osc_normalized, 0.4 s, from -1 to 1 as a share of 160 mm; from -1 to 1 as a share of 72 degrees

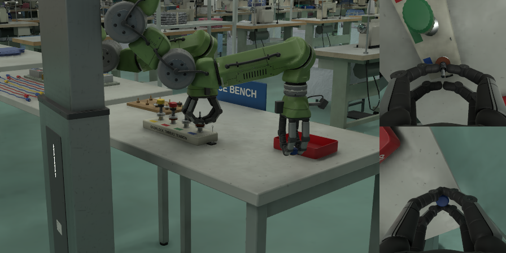R 362 -358 886, 0 0 -100, -30 -95 0, 0, tips 19 -3 146, 18 3 147, -18 3 146, -18 -3 147. L 312 21 879, 0 0 -100, 98 -18 0, 9, tips 18 13 130, 18 -12 130, -18 -8 128, -18 8 128. Base. Camera -567 -1415 1313, 49 84 -25, 86 -50 0

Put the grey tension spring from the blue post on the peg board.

[0.000, 0.000, 0.000, 0.000, 0.000, 0.000, 1.00, 0.000, 0.000, 0.000, 0.000, 0.000, 0.000, 0.000, 0.000, 0.000, 0.000, 0.000, 0.000, 0.001, 0.002, 0.026, 0.000, 0.000, 0.000, 1.00, 0.000, 0.000, 0.000, 0.000, 0.000, 0.000, 0.000, 0.006, 0.001, 0.000, 0.000, 0.000, 0.000, 0.000, 0.000]
